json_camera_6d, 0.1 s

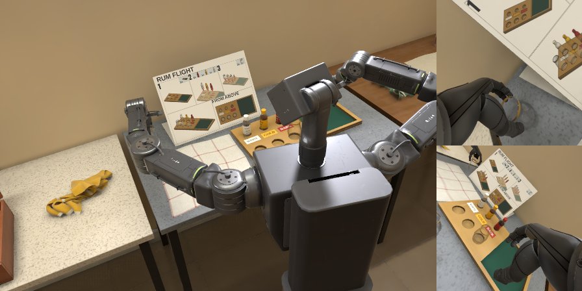R 403 -167 1385, 9 77 64, -65 -44 62, 53, tips 13 6 104, 20 72 105, 5 72 105, -9 34 56, -18 33 50. L -287 -66 1553, 9 77 63, 18 61 -77, 49, tips 13 -8 104, 20 -70 105, 5 -71 105, -8 -34 55, -18 -33 50. Base. Camera 991, -9 -77 -64
{"right": {"position": [0.403, -0.167, 1.385], "rotation": [-0.756, 0.468, -0.457, -0.648, -0.440, 0.622], "gripper": 0.053, "thumb": [0.013, 0.006, 0.104], "index": [0.020, 0.072, 0.105], "middle": [0.005, 0.072, 0.105], "ring": [-0.009, 0.034, 0.056], "little": [-0.018, 0.033, 0.050]}, "left": {"position": [-0.287, -0.066, 1.553], "rotation": [0.979, -0.186, 0.079, 0.179, 0.613, -0.770], "gripper": 0.049, "thumb": [0.013, -0.008, 0.104], "index": [0.020, -0.070, 0.105], "middle": [0.005, -0.071, 0.105], "ring": [-0.008, -0.034, 0.055], "little": [-0.018, -0.033, 0.050]}, "base": [0.000, 0.000, 0.000]}

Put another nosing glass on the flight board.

{"right": {"position": [0.403, -0.167, 1.385], "rotation": [-0.756, 0.467, -0.457, -0.648, -0.441, 0.621], "gripper": 0.054, "thumb": [0.013, 0.006, 0.104], "index": [0.020, 0.072, 0.105], "middle": [0.005, 0.072, 0.105], "ring": [-0.009, 0.034, 0.055], "little": [-0.018, 0.033, 0.049]}, "left": {"position": [-0.288, -0.066, 1.553], "rotation": [0.980, -0.184, 0.079, 0.177, 0.613, -0.770], "gripper": 0.041, "thumb": [0.013, -0.013, 0.104], "index": [0.020, -0.065, 0.105], "middle": [0.005, -0.066, 0.105], "ring": [-0.008, -0.034, 0.055], "little": [-0.018, -0.033, 0.049]}, "base": [0.000, 0.000, 0.000]}
